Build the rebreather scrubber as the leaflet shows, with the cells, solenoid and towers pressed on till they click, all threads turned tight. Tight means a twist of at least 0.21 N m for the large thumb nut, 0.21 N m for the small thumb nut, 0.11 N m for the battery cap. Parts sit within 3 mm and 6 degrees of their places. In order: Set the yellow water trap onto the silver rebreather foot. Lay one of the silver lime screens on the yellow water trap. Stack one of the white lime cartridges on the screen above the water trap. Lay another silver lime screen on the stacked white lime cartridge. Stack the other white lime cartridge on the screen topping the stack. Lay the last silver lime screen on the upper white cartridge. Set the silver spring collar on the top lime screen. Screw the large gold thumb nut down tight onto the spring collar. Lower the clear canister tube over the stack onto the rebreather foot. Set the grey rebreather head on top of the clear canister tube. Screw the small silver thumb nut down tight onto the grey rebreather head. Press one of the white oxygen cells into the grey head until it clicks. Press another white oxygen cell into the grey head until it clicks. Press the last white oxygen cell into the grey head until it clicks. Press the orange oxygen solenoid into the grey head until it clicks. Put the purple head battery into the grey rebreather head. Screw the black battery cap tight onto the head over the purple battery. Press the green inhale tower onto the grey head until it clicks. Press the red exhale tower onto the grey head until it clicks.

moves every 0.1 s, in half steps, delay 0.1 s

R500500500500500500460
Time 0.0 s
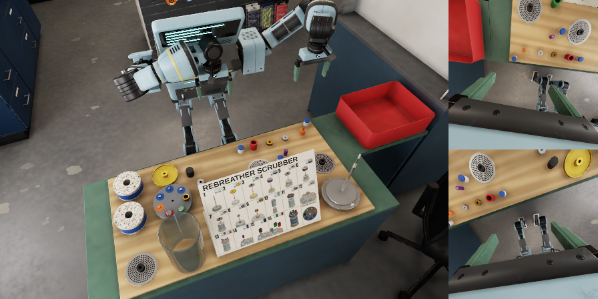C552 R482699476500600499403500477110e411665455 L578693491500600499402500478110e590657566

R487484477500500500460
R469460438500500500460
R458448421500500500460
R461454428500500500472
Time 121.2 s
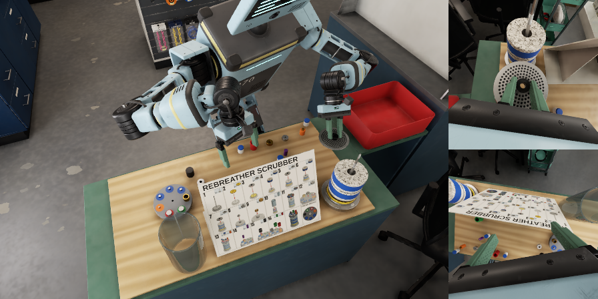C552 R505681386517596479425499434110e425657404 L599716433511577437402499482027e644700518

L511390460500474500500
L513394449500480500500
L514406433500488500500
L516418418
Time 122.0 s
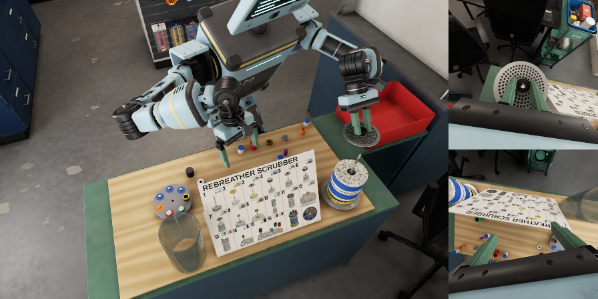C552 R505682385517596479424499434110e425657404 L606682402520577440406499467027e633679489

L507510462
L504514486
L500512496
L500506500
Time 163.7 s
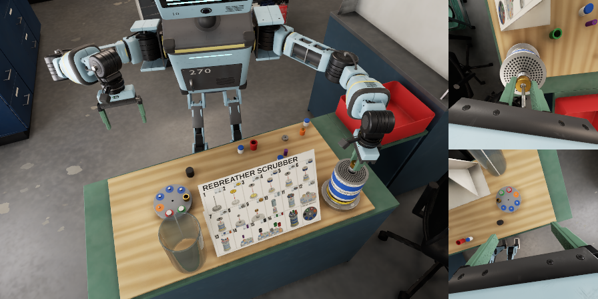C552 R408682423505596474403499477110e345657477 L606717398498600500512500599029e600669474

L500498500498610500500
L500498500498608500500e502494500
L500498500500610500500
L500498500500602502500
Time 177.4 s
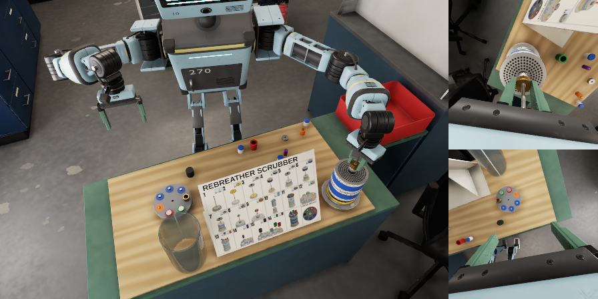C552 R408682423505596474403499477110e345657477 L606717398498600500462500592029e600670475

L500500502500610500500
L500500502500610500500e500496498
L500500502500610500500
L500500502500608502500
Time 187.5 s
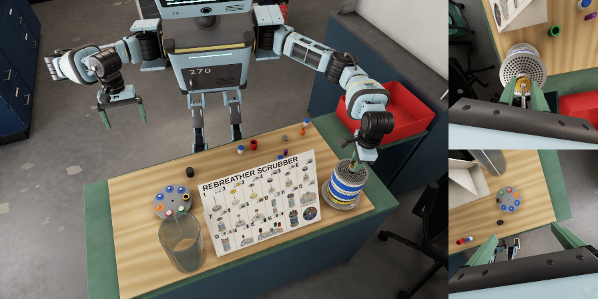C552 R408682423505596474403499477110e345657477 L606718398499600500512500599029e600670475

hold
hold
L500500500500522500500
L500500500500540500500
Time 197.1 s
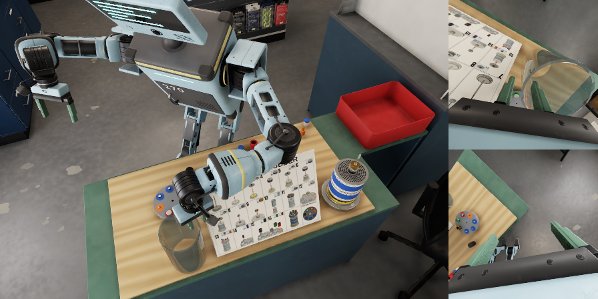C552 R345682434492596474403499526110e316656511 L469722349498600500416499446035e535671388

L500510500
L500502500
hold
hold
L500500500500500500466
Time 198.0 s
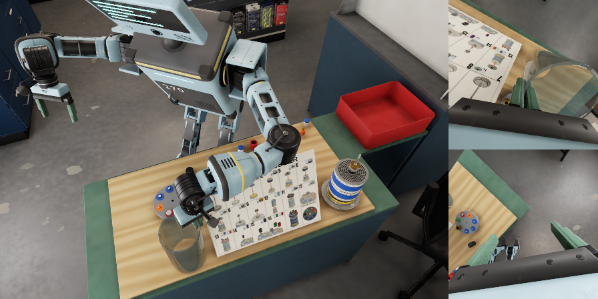C552 R345682434492596474403499526110e316656511 L469724349499600500416499446006e536672388

L499500498500500500500
hold
hold
L500474496
L501444488
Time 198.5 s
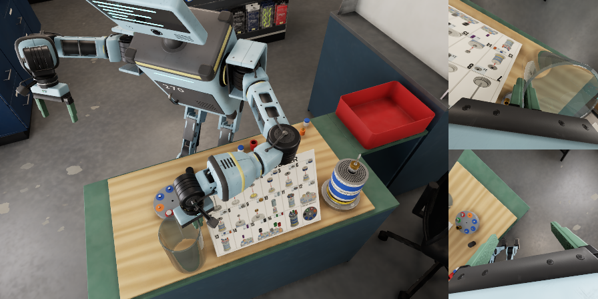C552 R345682434492596474403499526110e316657511 L469724349499600501416500446006e535672388

L506420464
L515412441
L522408431e474452496
L525410437496504502500e472450497
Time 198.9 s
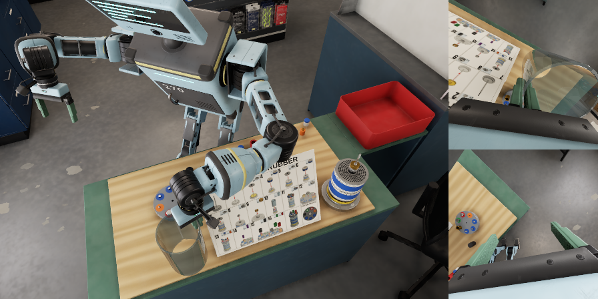C552 R345682434492596474403499526110e316657511 L472708340499600502416500446006e530663386

L528418449496526502500e475458498
L527428462499550503500e481464502
L525440473499564503500e488468503
L523446479496570502500
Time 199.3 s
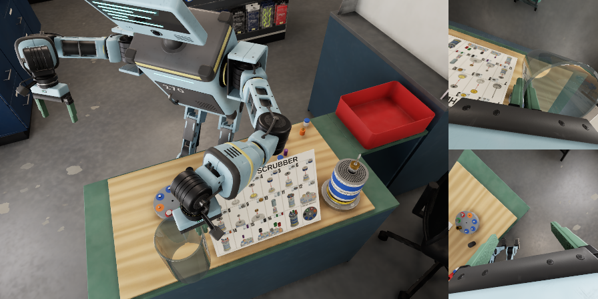C552 R345682434492596474403499526110e316657511 L478691330499600502405499469006e525655386

L521450484496572502500
L522456490498572501500
L524458494498572501500
L524460494499572503500
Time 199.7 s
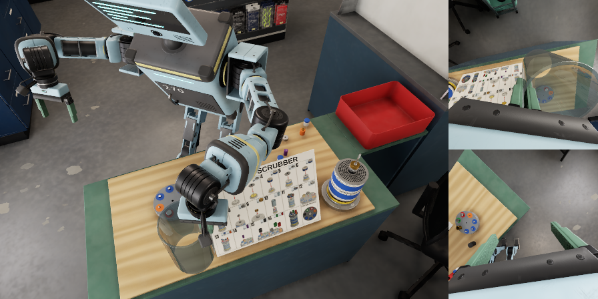C552 R345682434492596474403499526110e316657511 L482683327499600501402499517006e523652387

L523460498501572502500
L522462501501572502500e505478507
L524464505501572502500e512478508
L527464506501570502500e516480511
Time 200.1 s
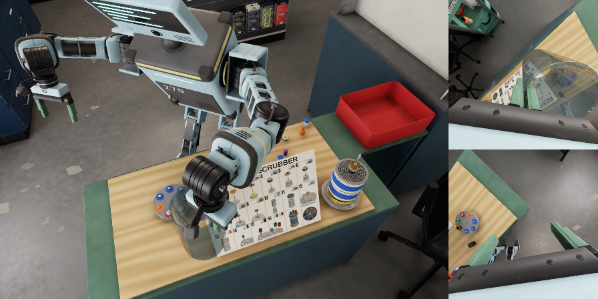C552 R345682434492596474403499526110e316657511 L487675326499600500426499567006e524648388

L526468508501570502500e518476512
L526466510501572502500e521476513
L525464513501572502500e518474512
L527468512503572501500e516480512
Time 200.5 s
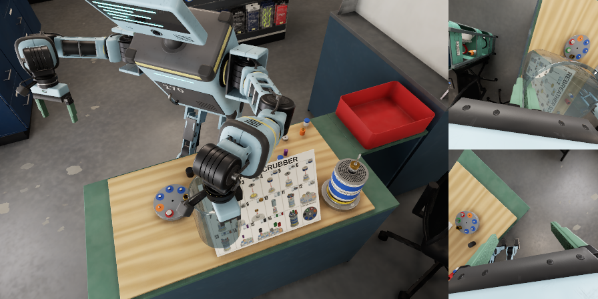C552 R345682434492596474403499526110e316657511 L493668328499600500471500596006e528642390

L527466512502572499500e515476513
L528466514502572499500e514476511
L528464514503572501500e515482515
L529464516503572501500e514482511
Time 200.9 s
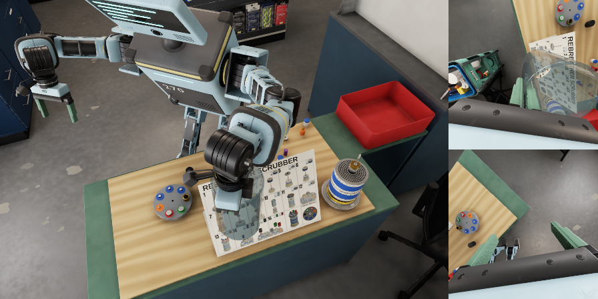C552 R345682434493596474403499526110e316657511 L500660331499600499533501594006e533637393

L531462517502572499500e515476515
L533460516502570499500e513468520
L531460515502562499500e510468522
L528464514502552499500e506472519
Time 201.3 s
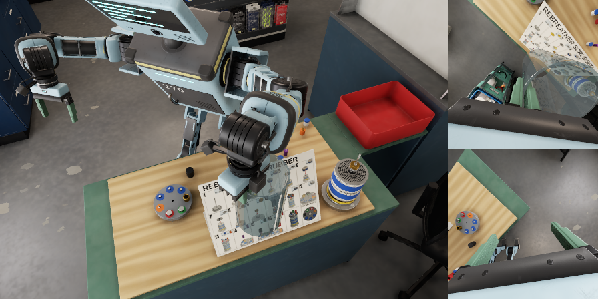C552 R345682434492596474403499526110e316656511 L506653334499600499573501568006e536633396

L523472512502540499500e505476515
L517478510502528499500e501480513
L509486505501514497500e497490508
Le495496502
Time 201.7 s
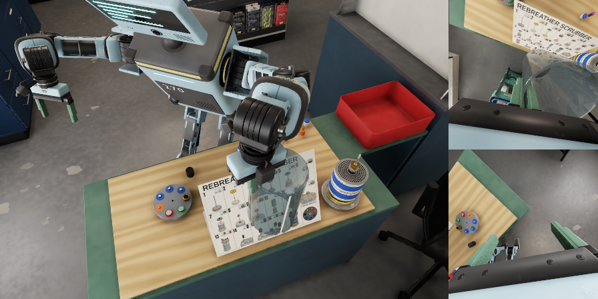C552 R345682434492596475403499526110e316657511 L511647336498600500591502541006e538627400

hold
hold
B499500501
B494504505
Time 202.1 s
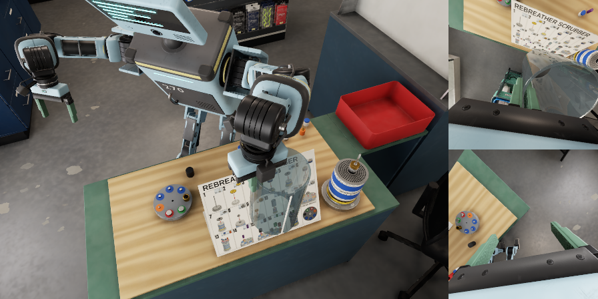C552 R345682434492596474403499526110e316656511 L511647336498600499592502540006e538627400

B484510512
B472518521
B461524529
B454528534
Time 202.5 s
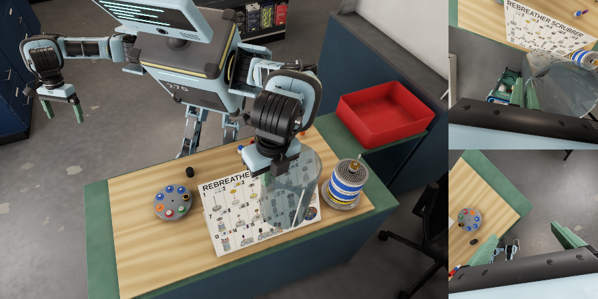C552 R357682434494596474402500521110e326657510 L527647344499600500590501544006e555627412

B449530537
B448530539
B450529538
B454527534
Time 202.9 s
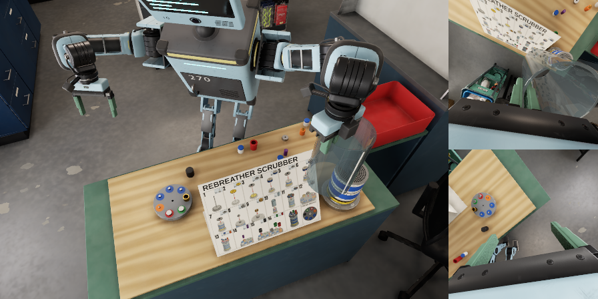C552 R387682438497596474401499510110e348656510 L567647368498600499584502555006e586627439

B462523529
B472517522
B483511513
hold
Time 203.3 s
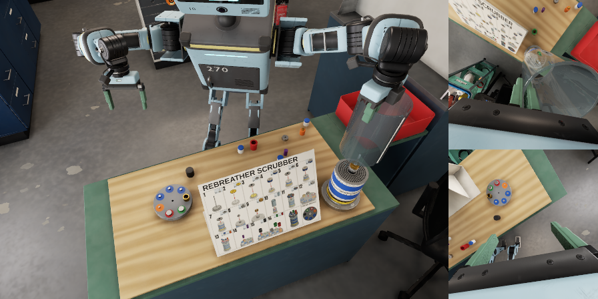C552 R407681443498596473400499502110e359656511 L592647387498600499579502561006e602627455

hold
L495498497
hold
L505496505502500498500
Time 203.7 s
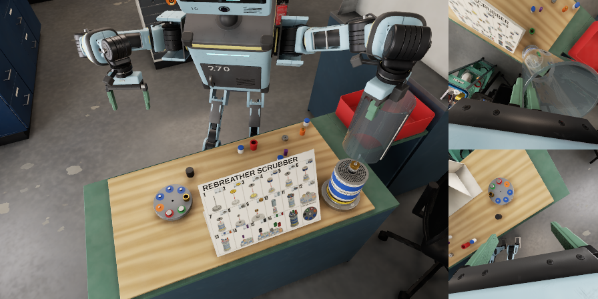C552 R408682443499596474400499502110e360657511 L592647388499600499579502561006e603627457

hold
hold
hold
hold
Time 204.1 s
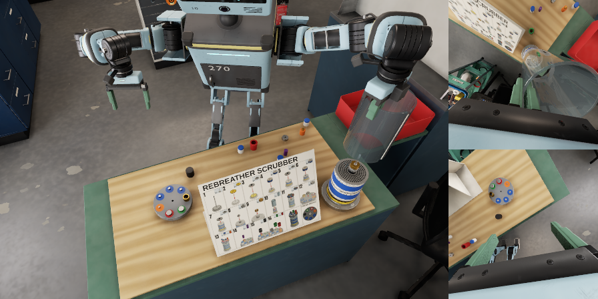C552 R408682443499596473400499502110e361656511 L593647389499600499579501561006e603627457

hold
L500508502
L498516502
L500512502502500500500
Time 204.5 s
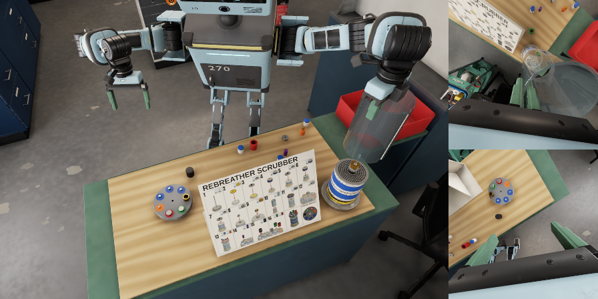C552 R408682443499596473400499502110e361656511 L593648389499600499579501561006e604628457

hold
L500498502
hold
hold
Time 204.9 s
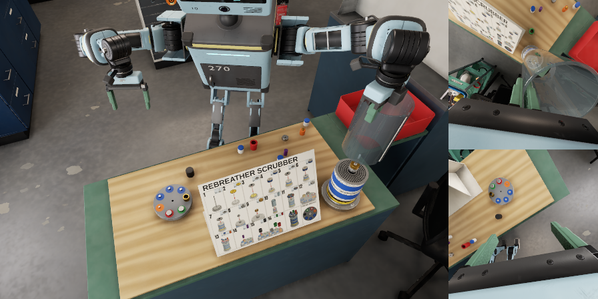C552 R408682443499596473400499502110e361656511 L593650389498600500579502561006e605629457

hold
L498514500
L498536498499500496500
L500556498
L502566500
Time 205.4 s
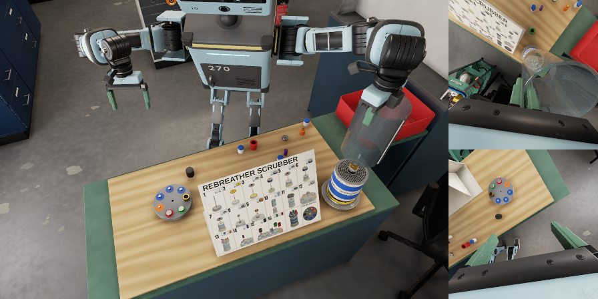C552 R408682443499596473400499502110e361656511 L593654388499600499579502561006e608631457

L502570502e528528507
L500566502e524524510
L498554502e517522505
L498540502e511516502
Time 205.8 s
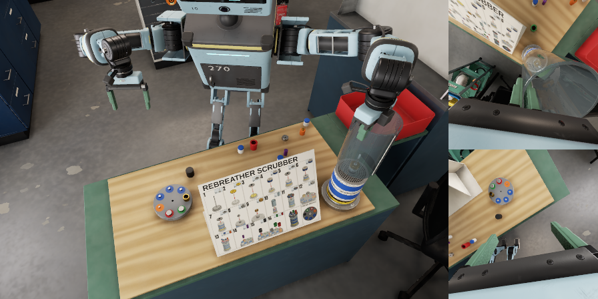C552 R408682443499596473400499502110e361656511 L593671388499600498579502561006e615639459

L500524502e507512503
L500512502e500502500
hold
L500498500
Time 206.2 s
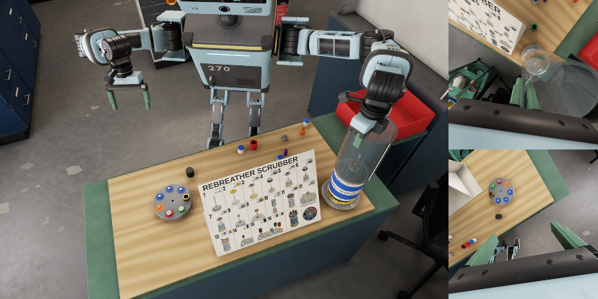C552 R408682443499596473400499502110e361657511 L593677388499600499579501562006e617640460

hold
hold
hold
L500504502502502500500
L500518502504504499500
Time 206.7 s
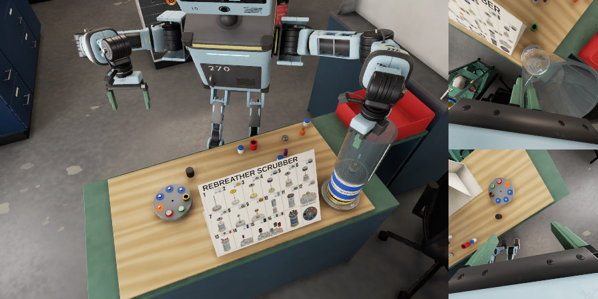C552 R408682443499596473400499502110e361657511 L593677388499600499579501561006e617641460

L500538502
L500552502
L500558502
L500560502
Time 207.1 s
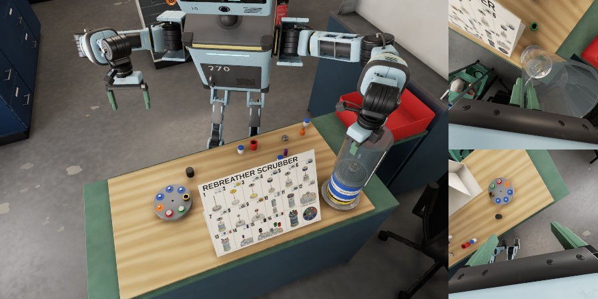C552 R408682443499596473400499502110e361657511 L593688388499600500580501560006e619646460

L500562502e509520503
L500560500e507516503
L500558500e504516501
L500558502e504522499
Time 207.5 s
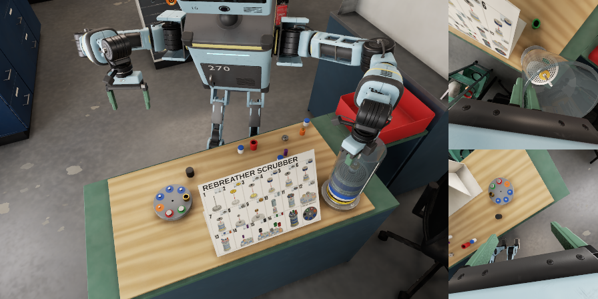C552 R408681443499596473400499502110e361656511 L593700388499600499580501560006e621649460

L500552502e504522501
L500540500e500512498
L500528500e497506496
L498520502e500508500
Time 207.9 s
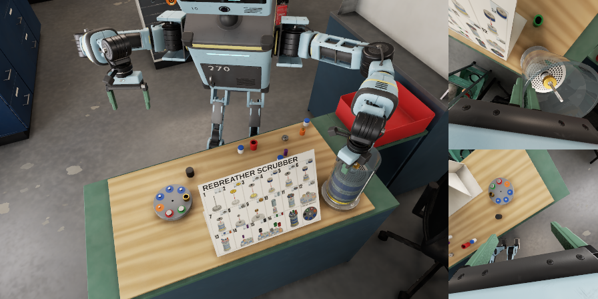C552 R408682443499596473400499502110e361657511 L593712388499600500580501560006e622654460

L500508500e500504502
L500502502e498496500
hold
hold
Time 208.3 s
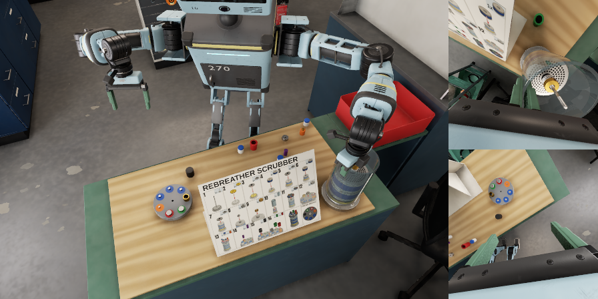C552 R408682443499596473400499502110e361656511 L593714388499600500580501560006e622654460

hold
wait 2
L500500500
L500506500
L500508500
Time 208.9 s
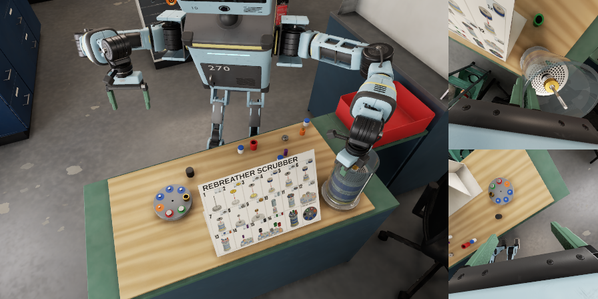C552 R408682443499596473400499502110e361656511 L593715388499600500580501560006e622655459

L500508500
L500508502
L500508502
L500508502
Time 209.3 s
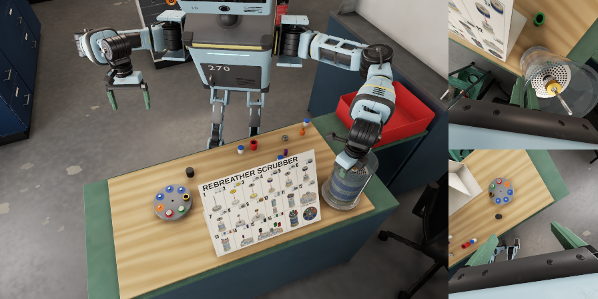C552 R408682443499596473400499502110e361656511 L593717388499600500580501560006e622656459

L500508500
L500508500
L500510500500502500500
L500508500
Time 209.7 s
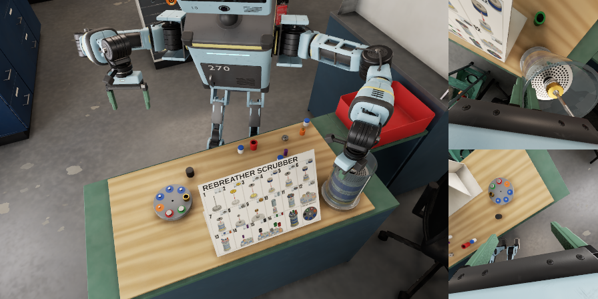C552 R408682443499596473400499502110e361656511 L593720388499600500579500561006e622656459

L500510500
L500516500
L500520500
L500498498502500498500
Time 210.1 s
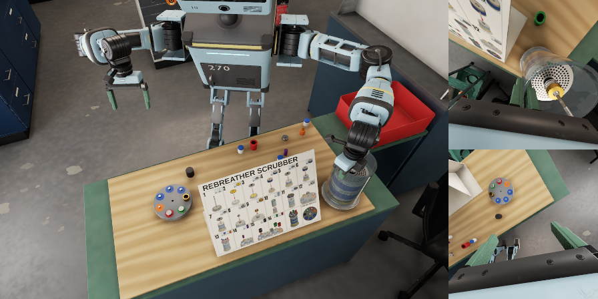C552 R408682443499596473400499502110e361656511 L593720388499600500579501561006e622657459

L502498498502500500500
hold
hold
hold
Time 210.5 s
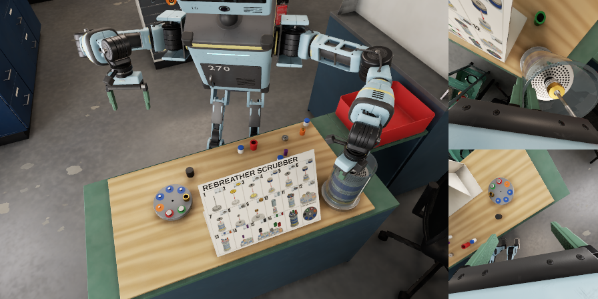C552 R408682443499596473400499502110e361656511 L593720388499600501579500561006e621657459

hold
L498498500500502500529
L498502500498502500500
hold
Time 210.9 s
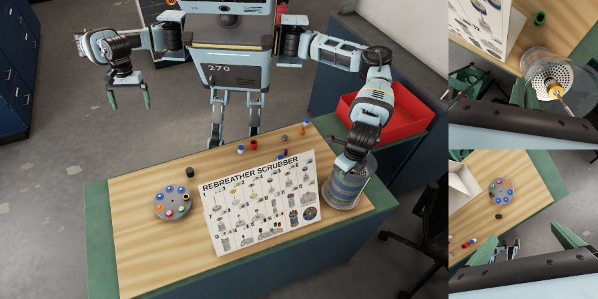C552 R408682443499596473400499502110e361656511 L593720388499600500580501560021e622657459

L500500502
hold
L500500500
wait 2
R502496498500500500460 L500494500
R510478488502500500460 L500468500
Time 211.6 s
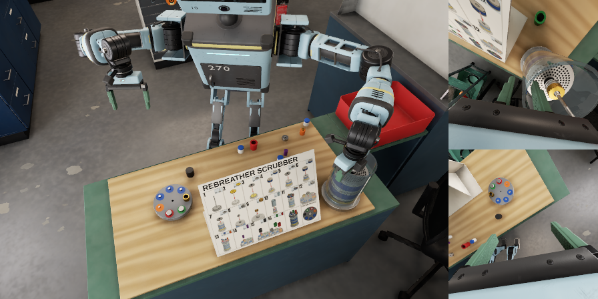C552 R408682443499596473400499502110e361656511 L593720388499600499580501560035e622657459

R520464476504498499460 L500434500500498502500
R541492452504496501460 L502402500502488502500e495464505
R557536431506496501464 L500384502502474502500e487454498
R560568425508496501500 L494380503505454503500e484452499
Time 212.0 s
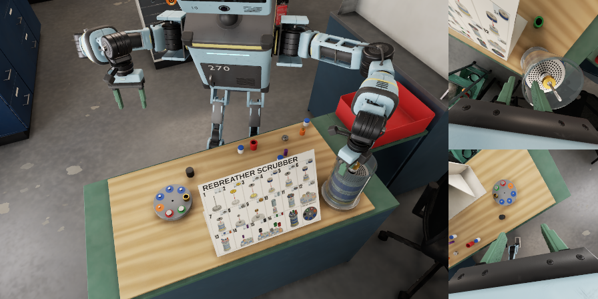C552 R413678438499597476400499500064e364654503 L593706388498600500578502563035e621653460

R557578429508496499500 L491388506505438505500
R556584434508496499500 L488398510505430507500
R552586438508496501500 L485408517505430507500
R550588439508494501500e552530438 L477418522503428508500e496468511
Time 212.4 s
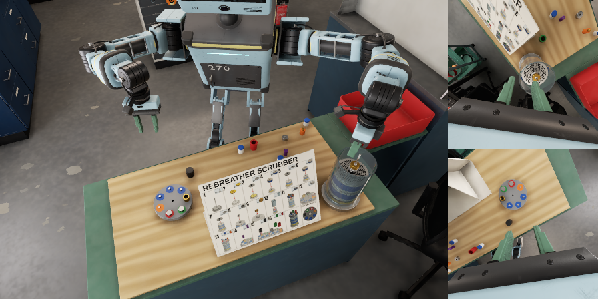C552 R427696420500599483400500497043e377660482 L591679390492600502538501592035e618642460

R550590439508494501500e557530442 L470426527503428508500e499464518
R549592443508496501500e560536445 L463438535501430508500
R547594443508496501500e564542448 L454452542499428508500
R543598446508494501500e567546454 L448476552500428510500
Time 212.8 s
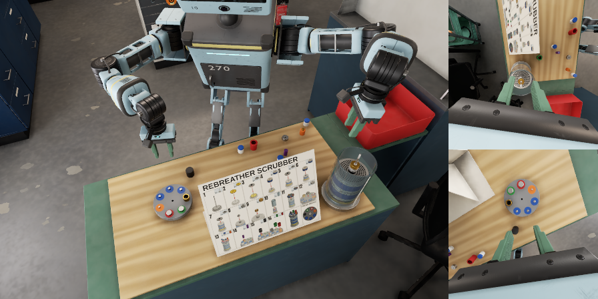C552 R439716407500600491400499493043e391667470 L583664397486599498485500599035e620635465

R540600450508494501500e570546460 L445496556498428511500e533516527
R537606455506496501500e571550465 L441512557495428509500e531534517
R530604462506498499500e566552472 L443528556495428507500e526536512
R518592477504498499500 L446546554495428507500e522532512
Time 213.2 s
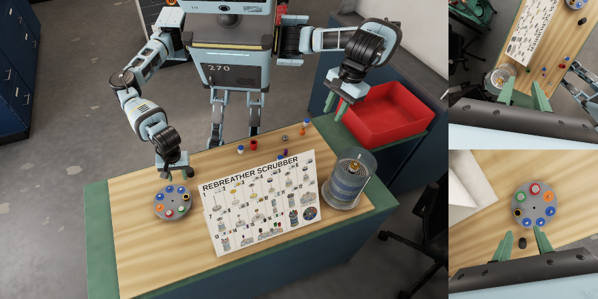C552 R447738397500600498401499489043e407678462 L571663409484598487436499577035e626641470

R508572488502498500500 L450562549495430507500e517530507
R501544494 L466568536495442505500e513530502
R500526498 L483564519497456505500e510530500
R498512500 L493548507498472502500e506520499
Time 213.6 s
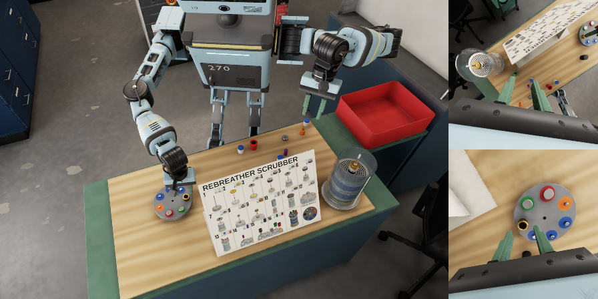C552 R449752394500600500401500489043e412683461 L562676418489597477408499539035e629647471

R498506500 L498526502500486502500e504510501
L500512500e502504502
L500506500500498500500
hold
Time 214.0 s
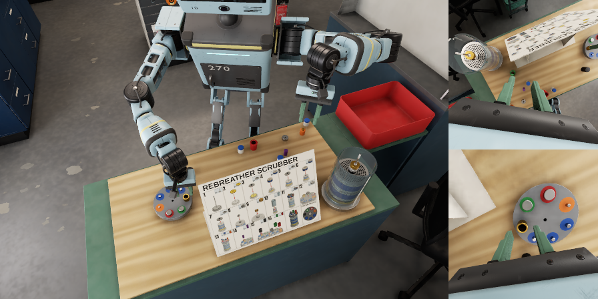C552 R449753395500600499401500488043e412684461 L562682419490597476405498530035e630648471

hold
hold
R502532500500498502500
R504560499
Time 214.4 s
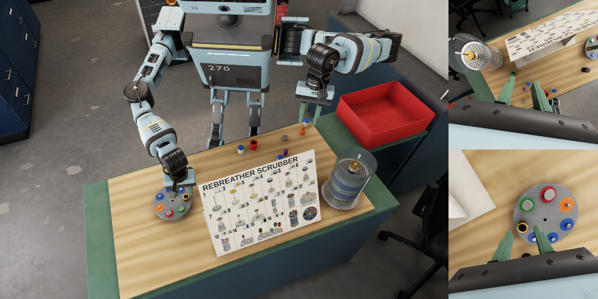C552 R449755394499600499401499488043e413685461 L562682419491597476404498529035e630648471

R504550499
R500520498
hold
hold
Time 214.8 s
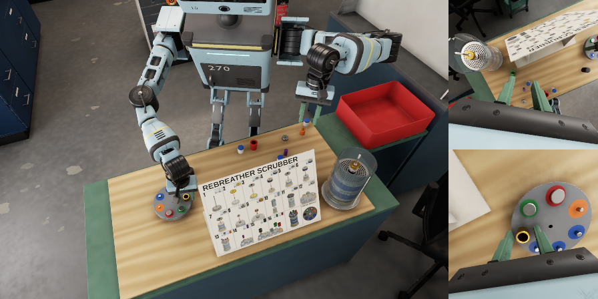C552 R449762394499600500401499488043e415689461 L562682419491597476404498529035e630648471

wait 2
R500500500500500500460
R500500500500500500460
R500500500500500500463
hold
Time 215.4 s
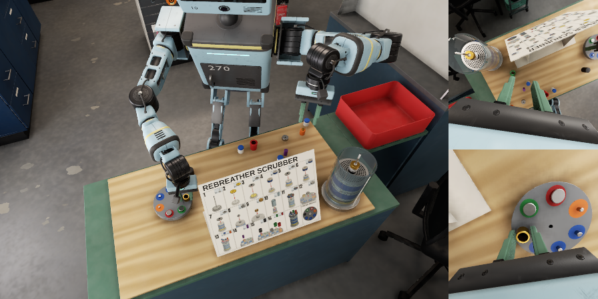C552 R449762394499600499401499488025e415689461 L562682419491597476404498529035e630648471

hold
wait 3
R498472500
R496442501500494500500
R484412501498472500500
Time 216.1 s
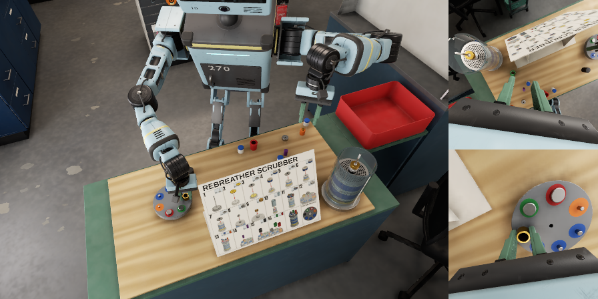C552 R449757394500600500401500486025e413686461 L562682419491597476404498529035e630648471

R469398507498450502500e458444503
R459396507500438502500e455440510
R455404508500432502500e459446511
R457416507500432502500e464456514
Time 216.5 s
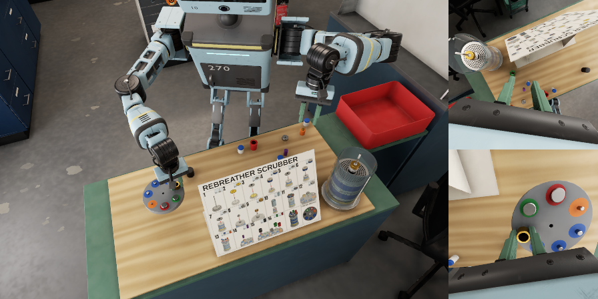C552 R441736396501600500417500445025e403675463 L562682419491597476404498529035e630648471

R456418505498430502500e468456514
R457424507498430502500e472460513
R457424507498432502500e474464515
R456426505498432502500e476464516
